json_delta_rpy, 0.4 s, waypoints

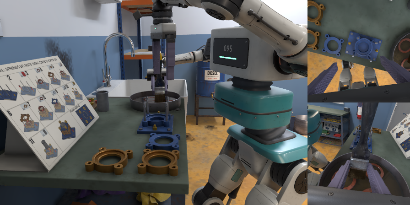R 287 -336 73, 28 86 -43, 95 -32 -1, 50. L 368 -61 204, 0 0 -100, 0 -100 0, 128. Base. Camera 648 726 331, -28 -92 -27, -95 30 -2

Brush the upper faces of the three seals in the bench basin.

{"right": {"position": {"x": -1.3, "y": 2.5, "z": -2.0}, "rotation": {"roll": 0.2, "pitch": -0.1, "yaw": -0.1}, "grip": 0.31}, "left": {"position": {"x": 0.5, "y": 0.3, "z": -0.2}}, "base": {"forward": -0.2, "left": -0.1, "turn_left": 0.0}}
